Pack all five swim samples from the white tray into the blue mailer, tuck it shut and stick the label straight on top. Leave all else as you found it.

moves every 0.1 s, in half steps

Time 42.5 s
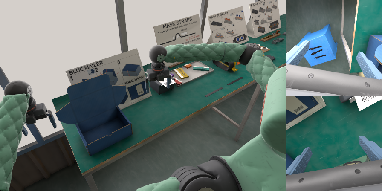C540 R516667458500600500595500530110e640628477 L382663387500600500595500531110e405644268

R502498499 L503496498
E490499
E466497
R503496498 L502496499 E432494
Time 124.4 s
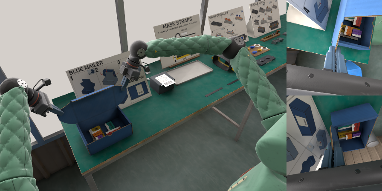C540 R469651440455586475550500413002e618617478 L406650400542586530557501418002e436634273

R509496482500538500500e506456476 L512502484500462500500
R509496482500540500500e505450471 L514502485500460500500
R508498483498540499500e500450467 L514502488497462500500
R505498486498538499500 L515502491497462500500
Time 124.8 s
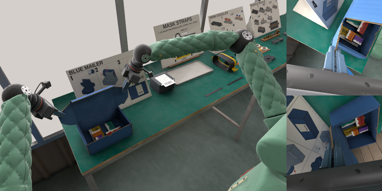C540 R471650436449585488524501403002e622606472 L408650397533585541577501436002e438636262

R504498485498538499500 L515502494497462500500
R505498484500540497500 L516502492497460500500
R502496484501540498500 L516502492499460502500
R502496484501540498500 L518502493499460502500e504510475
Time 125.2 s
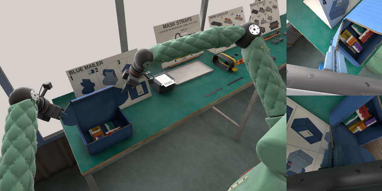C540 R471651433448585502496500400002e622594463 L411650396521585548591501460002e440637254

R499496484500538497500 L518502493497460500500
R499498484498538499500 L518502496497460500500
R499498484498538499500e466456439 L518502496497462500500
R497498485498538499500 L518502499497462500500
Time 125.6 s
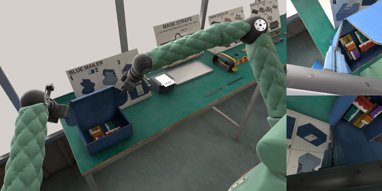C540 R470650430450585516469500405002e620583451 L414650395507585552599500487002e441637249

R495496484500540497500 L518502499497460500500
R494498485500540497500 L517502501497460500500
R495498486498538499500 L519502502497462500500
R494500488498538499500 L518502503497462500500
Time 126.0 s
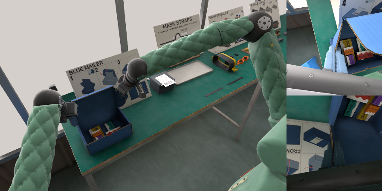C540 R469650427457585530443500418002e614575437 L418650395492585552599500515002e443635246

R493498487498538499500 L518502503499460502500e503484512
R491498485500538500500 L518502503499460502500
R495500484505536504500 L518506499505464504500
R497504480511534509500 L521508496512466507500
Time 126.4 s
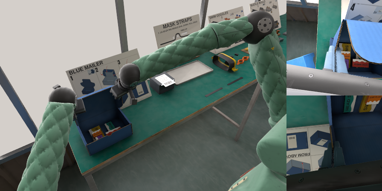C540 R467651424466584541423500436002e606570423 L421650395478584549591500541002e445631246

R502508474517528513500e462482425 L521514489518468509500
R506512472521524516500e467492442 L521516486523472513500
R510516475524518518500e470498457 L521520483526480515500
R511518476527512521500e471502465 L519524482529486518500
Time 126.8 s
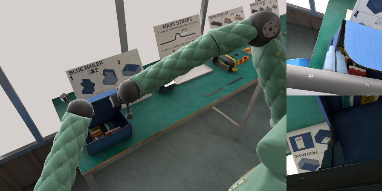C540 R467654419466572560413499451002e602566408 L425653393461572557582499557002e445638238

R513520477530506520500e471506482 L515526481529492518500
R514524478531504522500e467516500 L516528479531496519500
R515524481530500520500e462524513 L515530481531498519500
R513526483533500520500e454530517 L513530483533498520500
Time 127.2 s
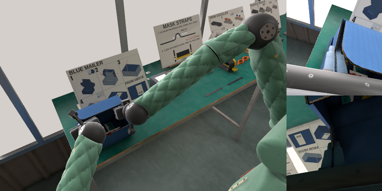C540 R469659415458551575412496453002e598567406 L428659389451551571580496559002e445655228

R512528484531500519500e447538522 L511530483530498520500
R511526486530500520500e447534507 L509530485528500519500
R509516489517500513500e461520492 L507518491517500513500
R506504492506500505500e478512493 L504506495506498505500
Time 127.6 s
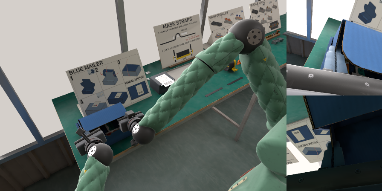C540 R471664412453530583412495453002e590572407 L430664386446529579581494558002e447670220

hold
hold
R503496500499500502530
hold
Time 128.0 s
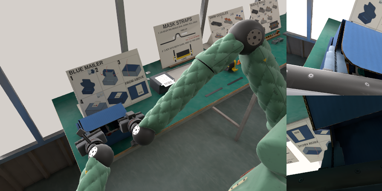C540 R471664412453530583412495453002e590572407 L430664386446529579581494558002e447670220

hold
hold
hold
hold
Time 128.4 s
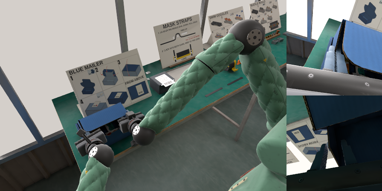C540 R471664412453530583412495453032e590572407 L430664386445529579581494558002e447670220

R506496495
R523488470502496497500
R545476451502492494490e523480483
R565468475496490489500e553474510 L503498500
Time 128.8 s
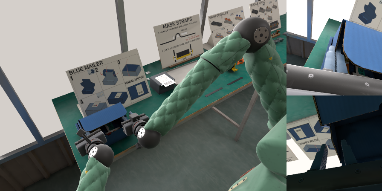C540 R477662406451530582414498449032e594569405 L430664386445529579581494558002e447670220

R571462509488492486480e577476547
R553444526484496485500e579486558
R526420515481498485488e567490547
R499410494480500487500e541496529
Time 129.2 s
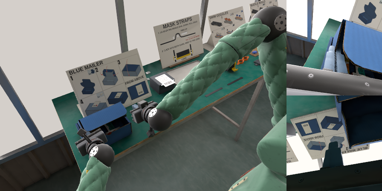C540 R486649409452545576415500447000e611564415 L430664386445529578581495559002e447670220

R482414484481500488500e515500517
R462444471486500492500
R442470460491500495500
R424494448495500496500
